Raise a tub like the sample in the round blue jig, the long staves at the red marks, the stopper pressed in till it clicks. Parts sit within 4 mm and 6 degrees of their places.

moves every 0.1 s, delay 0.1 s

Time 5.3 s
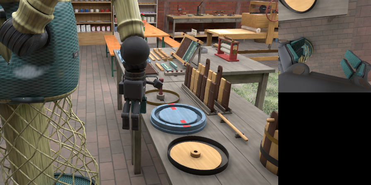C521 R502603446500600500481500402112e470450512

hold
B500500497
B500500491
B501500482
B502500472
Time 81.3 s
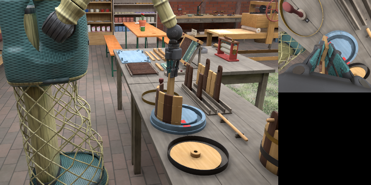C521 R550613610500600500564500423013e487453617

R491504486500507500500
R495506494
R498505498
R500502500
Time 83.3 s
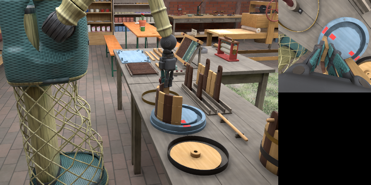C521 R543625602501600500555499417013e493457610

hold
hold
R500501500500501500517
hold
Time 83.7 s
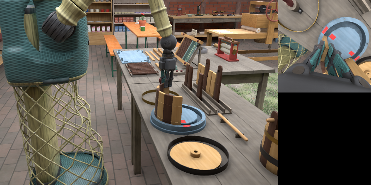C521 R543625602501600500555499417013e493457610

R500501500500500500500
hold
hold
hold
hold
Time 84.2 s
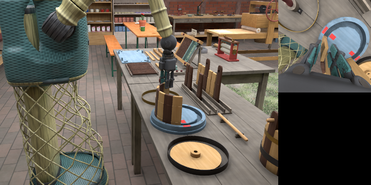C521 R543625602500600500555499416030e494458610

R500498500
R500496500
R499493500
R499490501
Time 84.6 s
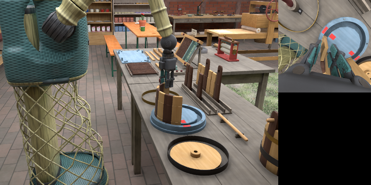C521 R543624602500600500555500416030e493457610

R500485501
R502481502500502500500e487490510
R510483508500510500500e490495520
R519489516500518500500
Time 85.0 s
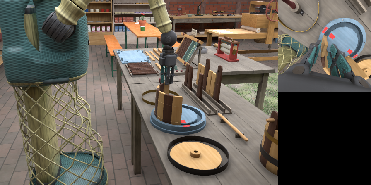C521 R543618602501600500554499416030e489453612

R526494523500525500500
R530496526500530500504
R534496528500534500500e502520543
R536496531500536500500e505519529
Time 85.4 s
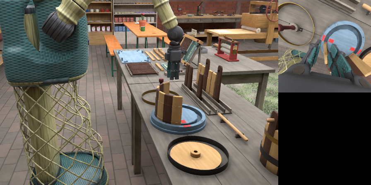C521 R554615610500600500521500402034e488457627

R537497532500537500500e508518519
R538497530500537499500e510516512
R537498530500537499500e511518511
R536498531500537499500e512518507
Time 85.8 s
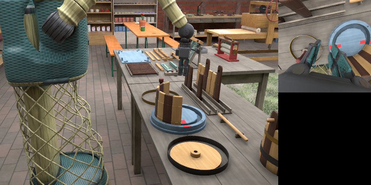C521 R570613624500600499466499406034e491465638

R537498532500537499500e514517501
R537498531501537499500e516517496
R535499528501535499500e517518494
R531499525500532499500e516517493
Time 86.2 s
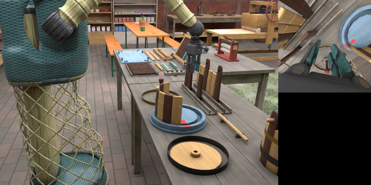C521 R587612638500600499421500439034e497474640

R525500522500526499500e514516494
R519502518501520499500e511514497
R513505510501514499500e509511497
R507507505500507500500e508508495
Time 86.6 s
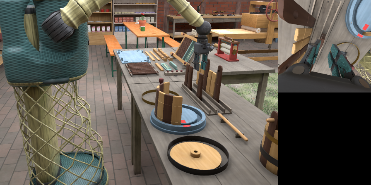C521 R598612647500600500403500475034e503481638

R502506502500502500500e506504493
R500503500e503500492
Re502499494
R499500500
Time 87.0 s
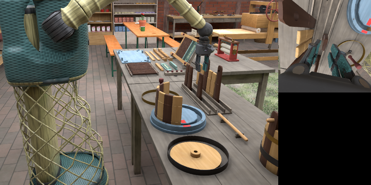C521 R600615648500600500402500481034e506483636

hold
hold
hold
R500510501500501500500
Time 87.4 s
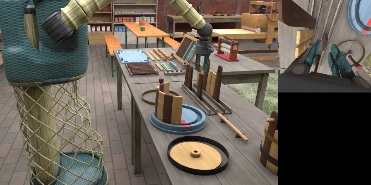C521 R600615648500600500402500481034e506483635

R500520501
R501524501
R501521500
R499514500
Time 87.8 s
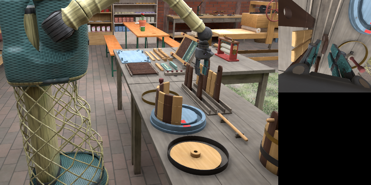C521 R600622649500600500402500482034e508487636

R499507500
R500502500
R500501500
R500500500500500500466
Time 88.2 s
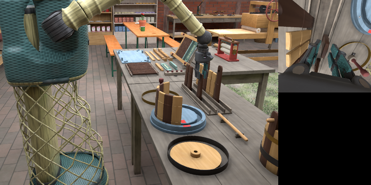C521 R600626648500600500402500482034e510490636

hold
hold
hold
hold
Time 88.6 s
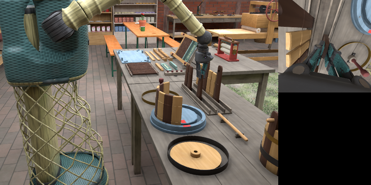C521 R600626648500600500402500482013e510490636

hold
R500498500
R500497500
R500493500
R500490500
R500485501
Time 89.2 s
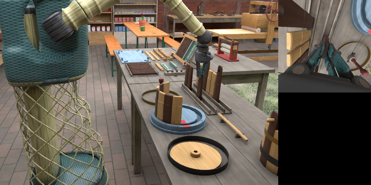C521 R600625648500600500402500482013e509489636

R499482499500499500500
R497483491500493500500
R495488481500486500500
R494492471500479500500
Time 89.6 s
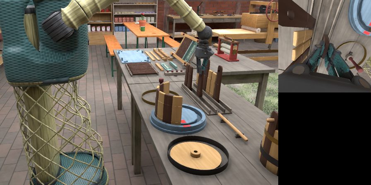C521 R600618647500600500403500477013e507485634

R492496465500474501500
R491497459500470501500
R490496456500467500500
R489496453500464500500
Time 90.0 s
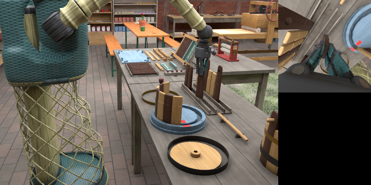C521 R596616632500600500418500443013e508478619

R489496451500463501500
R489497450500463501500
R489497451500463500500e496492438
R488497451500463500500e494495438
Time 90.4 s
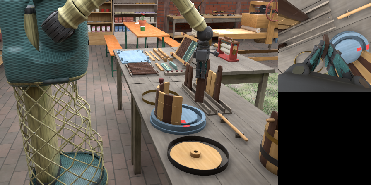C521 R592615611500600500461500408013e507472595

R488497450500462500500
R489498450500462500500
R489499451500463501500
R489499452500464501500
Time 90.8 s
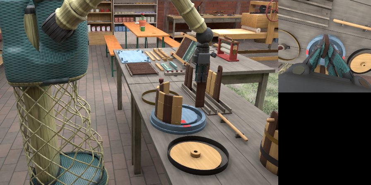C521 R586614589501600500517500401013e503471568

R489498454500465500500
R490498459500469499500
R491498465499473500500
R493499472499478500500
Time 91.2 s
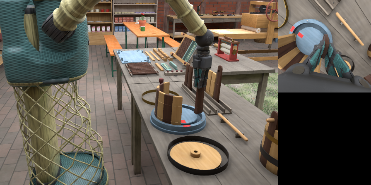C521 R581614569501600501564500423013e497473545

R495501479500483500500
R497504487500490500500e496508482
R498506494500495500500
R499505499
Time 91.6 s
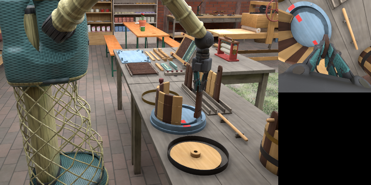C521 R579614559501600500582500442013e492476533

R500502501
hold
hold
hold
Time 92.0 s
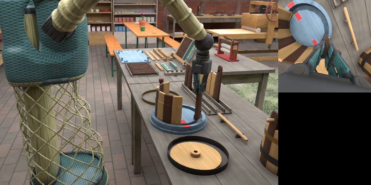C521 R579616558500600500583500444013e493477533

hold
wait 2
R500498502
hold
hold
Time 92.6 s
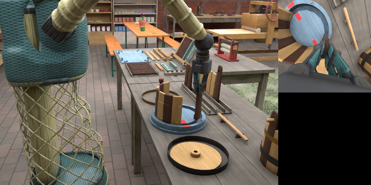C521 R579616558501600501583500444013e493477533

hold
R501503502
R503506504
R503507504
R502507503
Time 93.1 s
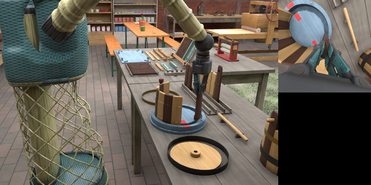C521 R580617559501600501583500444013e494478534

R501508502
R501510501
R501511500
R500510500
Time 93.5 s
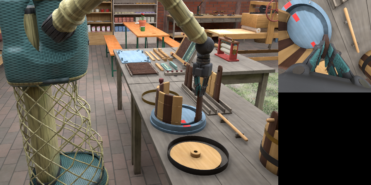C521 R580621560501600501583500444013e497480535

R500507501
R500504501
hold
hold
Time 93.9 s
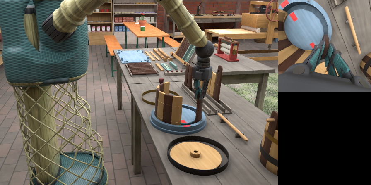C521 R581625560500600501583500444013e498483535

hold
R500500500499500500517
hold
R500499501500500500500
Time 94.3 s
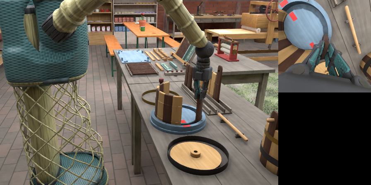C521 R581625560500600500583499444025e498482536

R499499501
hold
hold
hold
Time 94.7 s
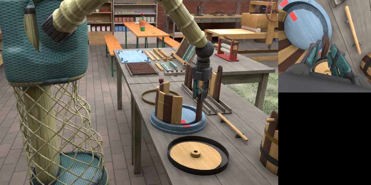C521 R581625560500600500583500444030e498482536

hold
R500498500
R500496500
R500493501
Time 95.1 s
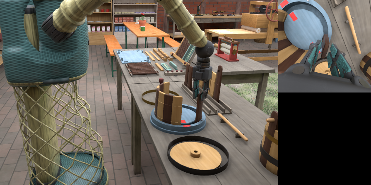C521 R581625560500600500583500444030e498482536

R499490501
R499485501
R500483502500501500500
R503484513500507500500
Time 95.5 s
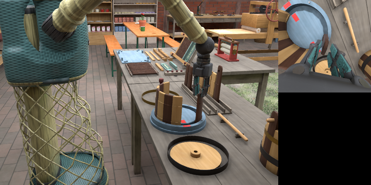C521 R581619560501600500583500444030e496480535

R506487526500515500500
R509492537500521500500e511491533
R511495543500525500504e514494541
R513496549500529500500e515494551
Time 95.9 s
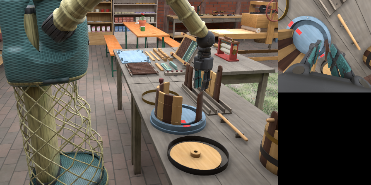C521 R584615572501600500566500425030e498475544

R514495554500532500500e515495557
R515495559500534500500e514496561
R515496561500536500500e513499563
R516497560500536500500e510502563
